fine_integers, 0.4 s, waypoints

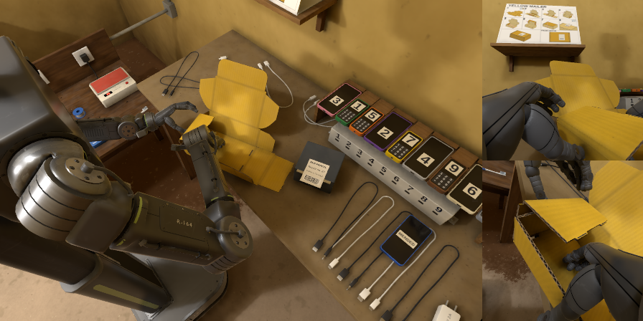R 376 -13 871, -13 -7 -99, 74 65 -14, 79, tips 14 -6 103, 18 88 105, 3 81 105, -11 90 102, -23 88 86. L 398 114 928, 57 -65 -50, -78 -24 -58, 62, tips 13 -2 104, 18 -77 105, 3 -77 105, -10 -77 102, -23 -78 91. Base. Camera 167 -533 1668, 29 46 -84, 77 -64 -9
37631,-1313,87109,-12620,-27789,1809,7855,1356,-632,10288,1766,8829,10452,331,8137,10526,-1082,9050,10179,-2349,8799,8565,39821,11367,92839,18718,-18977,15412,6233,1251,-186,10423,1785,-7669,10533,321,-7690,10506,-1040,-7661,10210,-2285,-7811,9057,0,0,0

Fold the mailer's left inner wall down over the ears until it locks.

37445,-1548,85526,-12425,-27415,2513,8060,1312,-684,10297,1787,8939,10437,534,10977,9873,-1088,9036,10185,-2341,8819,8566,40014,11372,92726,18742,-18923,15375,6218,1382,-217,10370,1781,-7687,10531,325,-7708,10508,-1036,-7679,10210,-2278,-7796,9082,11,7,1
